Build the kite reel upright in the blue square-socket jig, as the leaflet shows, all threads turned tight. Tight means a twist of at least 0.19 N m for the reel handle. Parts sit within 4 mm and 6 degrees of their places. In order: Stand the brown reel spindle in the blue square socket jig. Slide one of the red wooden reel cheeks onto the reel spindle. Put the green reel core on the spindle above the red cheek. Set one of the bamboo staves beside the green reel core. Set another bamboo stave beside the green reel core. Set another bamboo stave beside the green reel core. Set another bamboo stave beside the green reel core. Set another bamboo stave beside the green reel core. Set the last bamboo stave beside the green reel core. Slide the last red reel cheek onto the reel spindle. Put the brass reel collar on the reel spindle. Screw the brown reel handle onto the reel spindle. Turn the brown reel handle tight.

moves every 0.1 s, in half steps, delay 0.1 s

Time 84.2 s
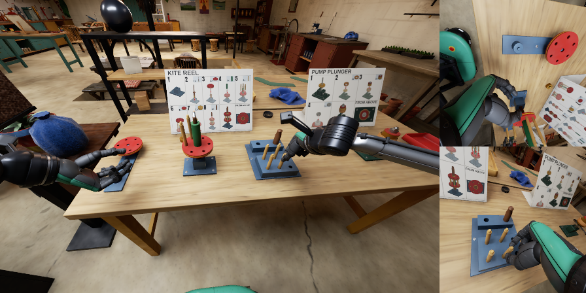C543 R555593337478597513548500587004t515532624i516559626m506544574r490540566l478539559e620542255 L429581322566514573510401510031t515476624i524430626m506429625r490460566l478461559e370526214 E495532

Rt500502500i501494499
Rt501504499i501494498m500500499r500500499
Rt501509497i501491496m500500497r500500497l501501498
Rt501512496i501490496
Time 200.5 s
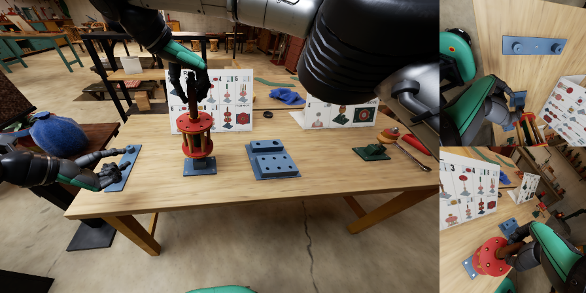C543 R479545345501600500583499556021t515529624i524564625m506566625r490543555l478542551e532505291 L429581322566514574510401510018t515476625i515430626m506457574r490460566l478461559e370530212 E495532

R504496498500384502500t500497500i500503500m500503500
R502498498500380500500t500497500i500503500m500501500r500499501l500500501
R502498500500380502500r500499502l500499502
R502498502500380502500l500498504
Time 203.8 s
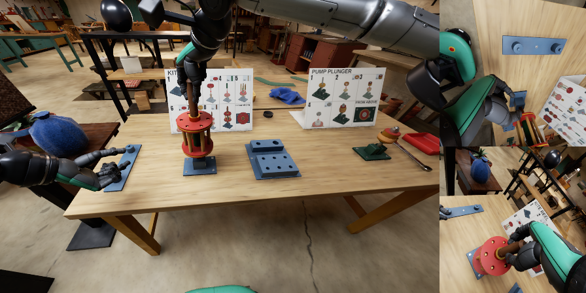C543 R479546345501600499458501591017t514532624i523563625m506564625r490541557l479540552e567506293 L429581322566514574510401510018t515476625i515430626m506457574r490460566l478461559e369530212 E495532

R498496498502620498500e396456497
R498496500500622498500t503518493i499492497m500490496r500502499l500501499
R498498500500622498500t502517494i499492498
R498498498500618496500m500491496
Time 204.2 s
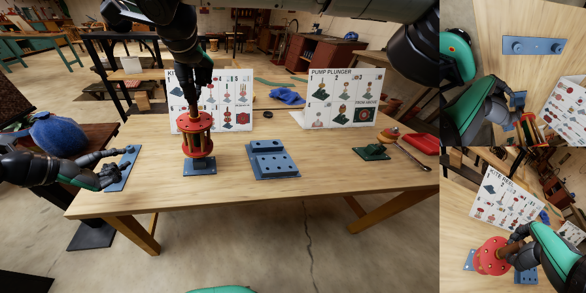C543 R479546345500600500539501592017t515531624i524563624m506564625r490542556l478542551e547501292 L429581322566514574510401510018t515476625i515430626m506457574r490460566l478461559e370530212 E495532

R498498498500608496500
R500498498498588498500t502516495i498493498
R500498496498550500500
R500498496500518500500t503515495
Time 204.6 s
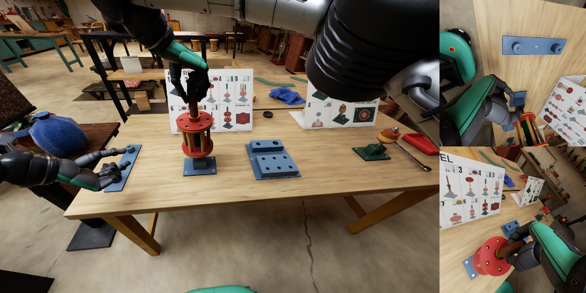C543 R479545346501600500586499551017t514531624i524563625m507564625r490543556l478542551e530505290 L429581322566514574510401510018t515476625i515430626m506457574r490460566l478461559e370530212 E495532

Ri499494498m499492497
hold
Rt502517494i499492497m499491496
Rt501513496i499494498m500493497
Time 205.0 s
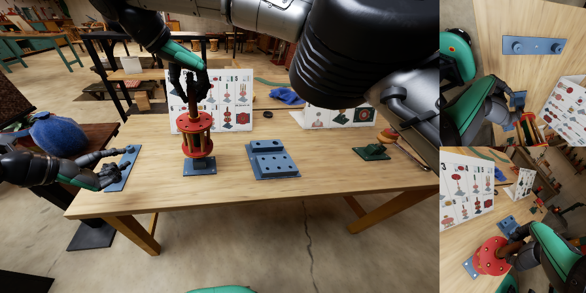C543 R479546345501600500590499544017t515531624i524563625m506564625r490543556l478542551e528506290 L428581322566514574510401510018t515476625i515430626m506457574r490460566l478461559e369530212 E495532

Rt501506499i499497500m500497499
R502496498498498498500t500499500i500501500m500501500
R502498498498476498500t500499500i500501500m500501500
R502498500500446498500t500499500i500502500m500502500
R502496500500420500500t500498500i500502500m500502500
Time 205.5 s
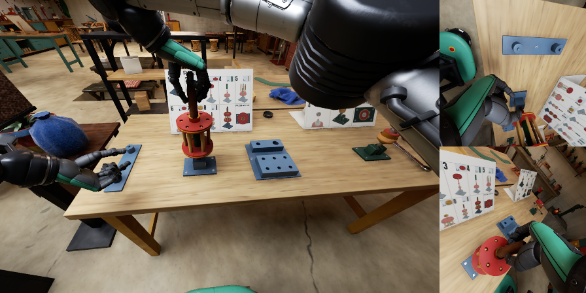C543 R479545345502600500584499554021t515529624i524565625m506565625r490543556l478542551e533504291 L429581322566514574510401510018t515476625i515430626m506457574r490460566l478461559e370530212 E495532

R502496500500406502500i500502500m500502500
R502498498498398502500
R502500498498396502500t500498500m500501500r500500503l500499503
R502500500500396502500t500498500i500501500m500501500r500499504
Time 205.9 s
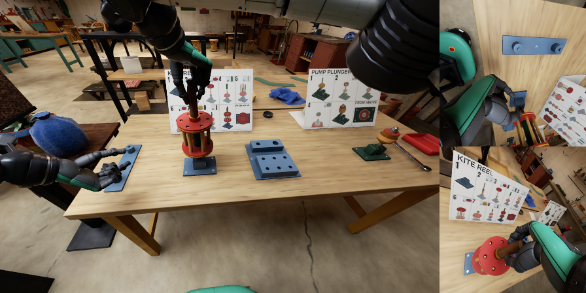C543 R479545345502600500542500591024t515528624i524567625m506567625r490543556l478542551e548503293 L428581322566514574510401510018t515476625i515430626m506457574r490460566l478461559e369530212 E495532

R502498502500396502500r500497505l501498506e594528500
R504498502498394502500r500498505l500499503
R504500500498394502500t500499500r500499505l500500503
R504500502498396502500i500501500r500501503l500500502e548550506
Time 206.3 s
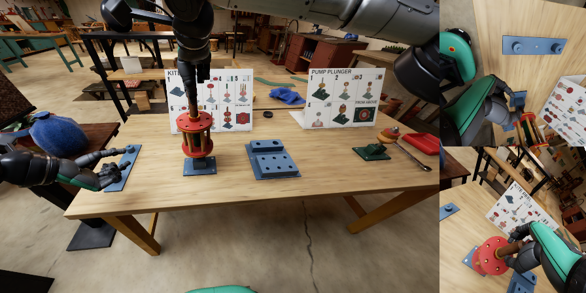C543 R479545345502600499462501593027t515526624i524568625m506568625r490540563l478540556e569511295 L428581322566514574510401510018t515476625i515430626m506457574r490460566l478461559e369530212 E495532

R502500502498396502500r500500502
R502500504498396502500r500500502
R500504502498396502500l501500501
R500502502498402502500e461538520
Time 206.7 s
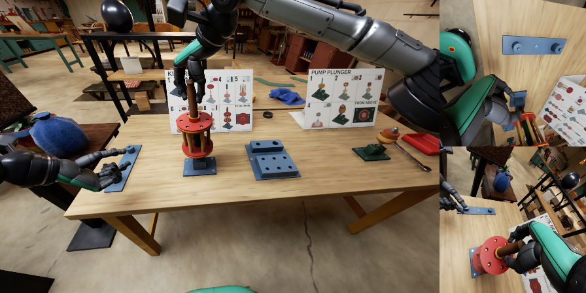C542 R480545345503600500410502544028t515525624i524569625m506568625r490540566l478540558e570521298 L428581322566514574510401510018t515476625i515430626m506457574r490460566l478461559e369530213 E495532

R500502502498412502500
R500500500498440502500l500499501
R498500498500472502500
hold
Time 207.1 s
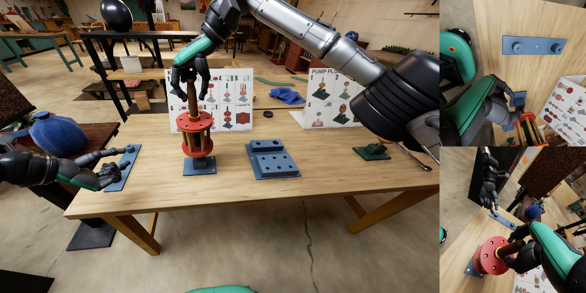C543 R479545345502600499400502494028t515525624i524569625m506568625r490540566l479539559e562524299 L429581321566514574510401510018t515476625i515430626m506457574r490460566l478461559e370530212 E495532

R502498498500500500500m500499500
Rt500505500i500494500m500494500
Rt500511500i500489500m500489500
Rt500506500i500494500m500496500
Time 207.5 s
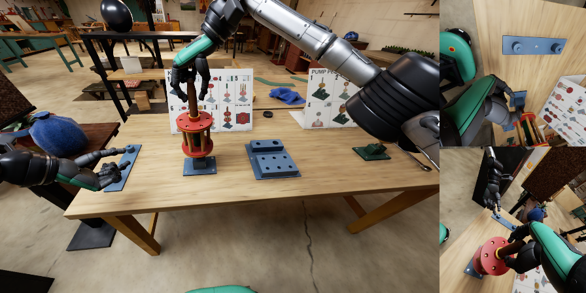C543 R479545345501600500400501493022t515528624i524566625m506565625r490540566l479539560e562524300 L428581322566514574510401510018t515476625i515430626m506457574r490460566l478461559e369530212 E495532

R500500500t501509498i499499499m500497498r500500498l500500499
Rt503521492i498495497m500492495r500500497l501500497
Rt504528488i497489495m500486493r500500497
R500500500500512500500i498487495r500500497l501501497
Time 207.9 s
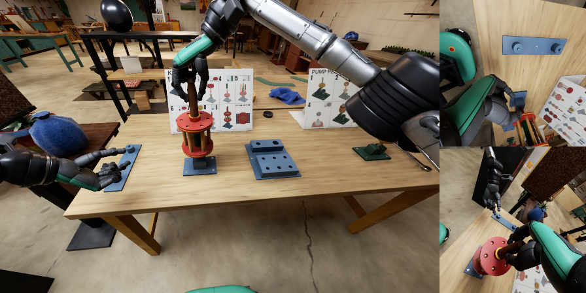C543 R479545345501600500400501493017t515532624i524564625m506564625r490540564l479539558e562524300 L429581322566514574510401510018t515476625i515430626m506457574r490460566l478461559e369530212 E495532

R500498500500530500500t502522492i498487496r500500497
R500498500500546498500t502521492m499486494r500500497l500500498e534482489
R500498498502554500500i498488497r500500497l500500498
R500498498502556500500t502522492l500500498
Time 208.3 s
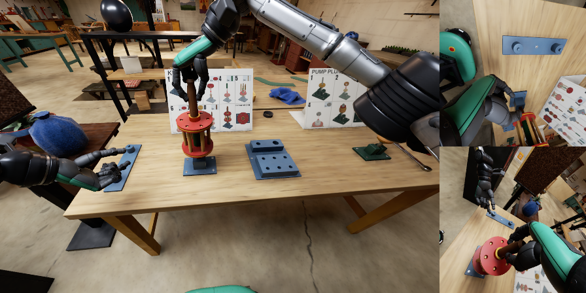C543 R479545345502600499401502515017t515532624i524563625m506564625r490540561l479539555e568522298 L429581322566514574510401510018t515476625i515430626m506457574r490460566l478461559e369530212 E495532

R500498498500558500500r500501497l500501498
R500498500500558500500
R500498500500558500500
R500498498500558500500m500487495r499501499l500501499e504466490
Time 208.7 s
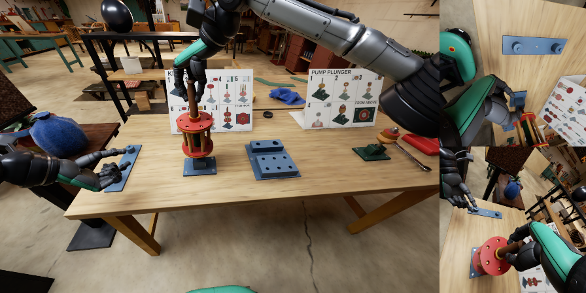C543 R479546345501600500415501553016t514532624i524563625m506564625r490541558l479540552e572518296 L429581322566514574510401510018t515476625i515430626m506457574r490460566l478461559e370530212 E495532

R500498498500560500500
R500498498502560498500
R500498500502558498500t505523492i498490497m499486494r500501499l500501499
R500498498500558498500
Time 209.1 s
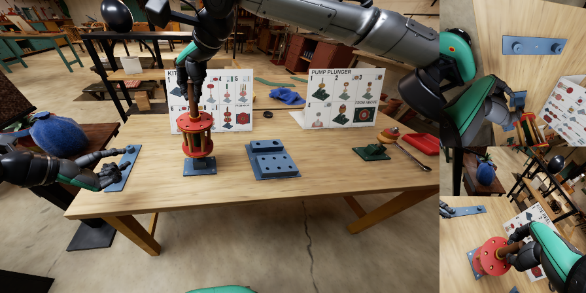C543 R479545345502600500443501582016t513531624i524562625m507564625r490542557l478541552e571511294 L429581322566514574510401510018t515476625i515430626m506457574r490460566l478461559e369530212 E495532

R500498498500558500500t506524491m499485494r500501499e468466495
R498498498500558500500t507527489i498488496m499483493
R498498498500560500500t508531487i497487495m499482492
R498498498500560498500t508533485i497486494m499480490
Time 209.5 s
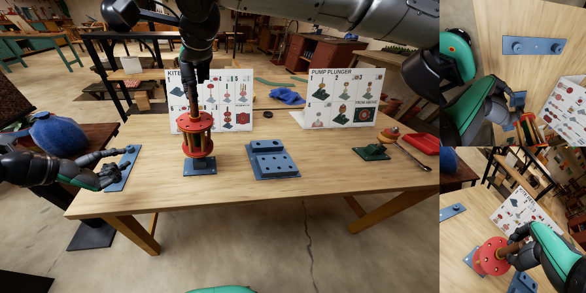C543 R479545345501600500475500597016t512532624i524562625m507564625r490543556l478542551e566507294 L429581322566514574510401510018t515476625i515430626m506457574r490460566l478461559e369530212 E495532

R500498498500560498500t509533485
R500498498500558498500t510533485
R500498498500558500500t512533485i497488495e442486499
R500498498500554500500
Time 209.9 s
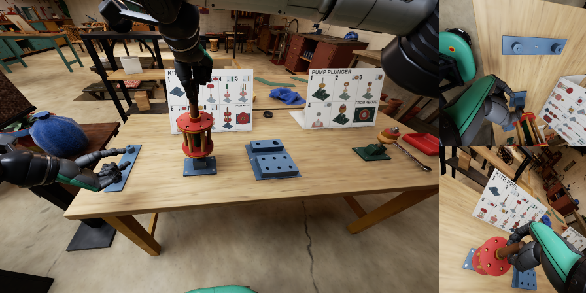C543 R479545345502600500516500599015t510532623i524560624m510564625r490543556l478542551e556504293 L429581322566514574510401510018t515476625i515430626m506457574r490460566l478461559e370530212 E495532

R500498498500550500500
R500498498500534498500t515533485m495478490
R500498498500516498500
R502498498t517533484m497478489
